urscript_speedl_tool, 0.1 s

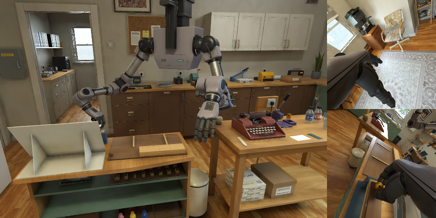R -443 509 1237, 0 100 -1, 99 0 -11, 24, tips 15 26 124, 22 65 125, 5 65 125, -11 40 66, -27 37 59. L 166 352 771, 0 100 0, 49 0 87, 96, tips 15 12 123, 26 -105 124, 5 -106 125, -16 -106 122, -40 -102 103. Base. Camera 1478, 0 30 95, 100 1 0

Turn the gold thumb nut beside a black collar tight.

speedl(in_tool([0.000, 0.000, 0.000, 0.00, 0.00, 0.00]), a=5) # right
rq_move(200) # right
set_thumb([-0.005, -0.019, 0.001]) # right
set_index([-0.001, 0.009, 0.001]) # right
set_middle([0.000, -0.013, 0.000]) # right
set_ring([0.000, 0.000, 0.000]) # right
set_little([0.000, 0.000, 0.000]) # right
speedl(in_tool([0.000, 0.000, 0.000, 0.00, 0.00, 0.00]), a=5) # left
rq_move(0) # left
set_thumb([0.000, 0.000, 0.000]) # left
set_index([0.000, 0.000, 0.000]) # left
set_middle([0.000, 0.000, 0.000]) # left
set_ring([0.000, 0.000, 0.000]) # left
set_little([0.000, 0.000, 0.000]) # left
set_base([0.000, 0.000, 0.00])
